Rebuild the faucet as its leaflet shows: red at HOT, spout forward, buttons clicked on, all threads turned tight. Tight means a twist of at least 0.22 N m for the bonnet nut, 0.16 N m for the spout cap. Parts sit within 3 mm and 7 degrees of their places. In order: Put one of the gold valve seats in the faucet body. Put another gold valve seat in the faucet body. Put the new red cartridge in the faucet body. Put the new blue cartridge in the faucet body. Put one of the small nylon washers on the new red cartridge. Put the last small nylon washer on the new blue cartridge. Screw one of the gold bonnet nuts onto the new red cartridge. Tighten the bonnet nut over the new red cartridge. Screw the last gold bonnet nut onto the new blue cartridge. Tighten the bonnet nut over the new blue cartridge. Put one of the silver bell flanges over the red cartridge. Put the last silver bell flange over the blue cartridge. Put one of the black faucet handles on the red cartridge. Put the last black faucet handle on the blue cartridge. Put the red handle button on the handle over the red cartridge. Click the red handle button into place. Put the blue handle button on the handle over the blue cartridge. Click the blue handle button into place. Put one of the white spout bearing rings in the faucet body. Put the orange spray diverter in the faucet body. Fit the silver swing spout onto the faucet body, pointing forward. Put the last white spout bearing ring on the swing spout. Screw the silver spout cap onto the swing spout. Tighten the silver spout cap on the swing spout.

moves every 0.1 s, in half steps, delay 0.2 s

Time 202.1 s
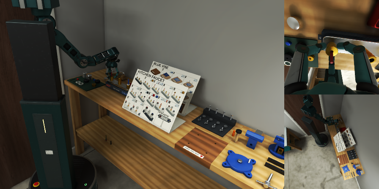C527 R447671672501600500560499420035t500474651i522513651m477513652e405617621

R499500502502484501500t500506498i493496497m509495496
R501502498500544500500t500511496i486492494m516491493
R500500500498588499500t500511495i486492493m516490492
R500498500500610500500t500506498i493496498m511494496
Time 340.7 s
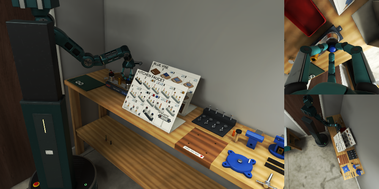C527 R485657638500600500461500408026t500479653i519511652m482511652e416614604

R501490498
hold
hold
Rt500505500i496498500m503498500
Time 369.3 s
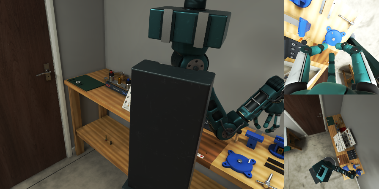C527 R652637460499600499434499425026t500479653i518511653m481511653e592623438

R502540601502470498500
R504542599502470500500
R504542599502472500500
R504544599500472498500
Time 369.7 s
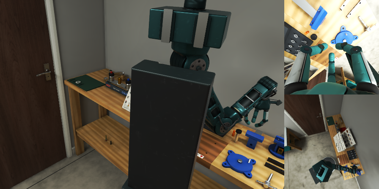C527 R652645482500600500453499412026t500479653i518511653m481511653e592622447

R504546597500474498500
R505548595502476498500
R504554581502480500500
R502564564502482500500
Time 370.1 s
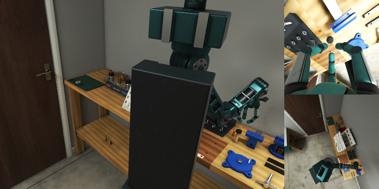C527 R652655503500600499471499404026t500479653i518511653m481511653e594617456

R502576538502490498500
R503580514
R502566500
R502544498
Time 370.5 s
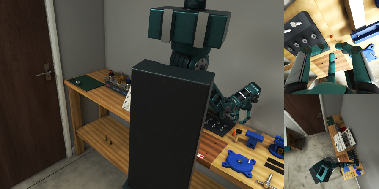C527 R653670514499600499481499402026t500479653i518511653m481511653e595614460

R500524498
R500512500
R500508500
hold
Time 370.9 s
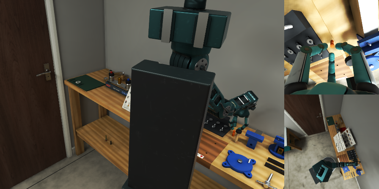C527 R653678514500600500481500402026t500479653i518511653m481511653e595614460

hold
hold
R498508498t500501500i499500500m501499500
R498516498
R498520498
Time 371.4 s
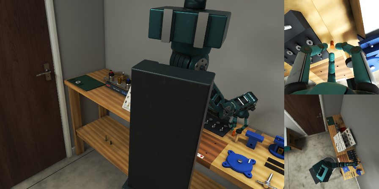C527 R653679514500600500481500402026t500479653i518511653m481511653e595614460

R500520498
R500518500
R500514500
hold
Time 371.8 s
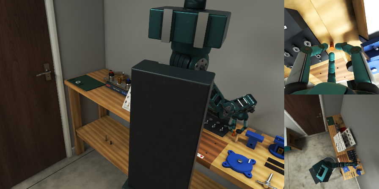C527 R653683514500600500481500402024t500480653i518510653m482510653e595613460

hold
hold
Rt500506500i496497500m505497500
hold
Rt500506500i495497500
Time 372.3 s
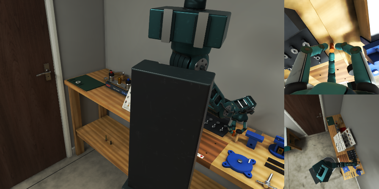C527 R653684514500600500481500402024t500480653i518510653m482510653e595613461

Rt500506500i495497500m505497500
Rt500506500i495497500m505497500
Rt500501499i499499499m501499499
Rt500505497i494496496m506496496
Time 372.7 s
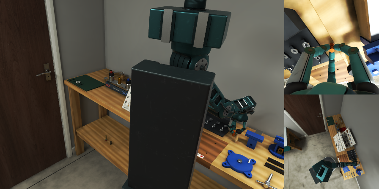C527 R653684514500600500481500402011t500487653i513507653m487507653e595613461

Rt500509495i488493493m511494493
Rt500512494i485492491m514492491
hold
hold
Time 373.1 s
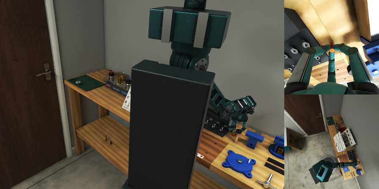C527 R653685514500600500481500402009t500488653i512507652m489507652e595613461

hold
R500488500
R500474500
R500454500
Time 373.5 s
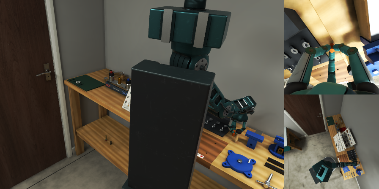C527 R653684514500600500481500402009t500488652i511507652m489506652e595614460

R500438500
R498424500
R498420500
R500416500
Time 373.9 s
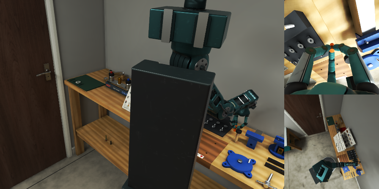C527 R653671514500600500481500402009t500488652i511507652m489506652e594615460

R501418494
R502424476500504502500
R507432454500510502500
R509448427500516500500
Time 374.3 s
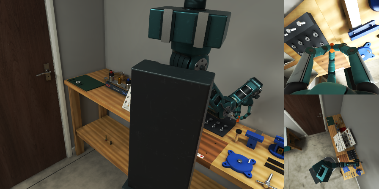C527 R653654512500600500480500402009t500488652i511507652m489506652e595614460

R510462404500520500500
R511470393500522502500
R511470393500524502500
R511472393498524500500
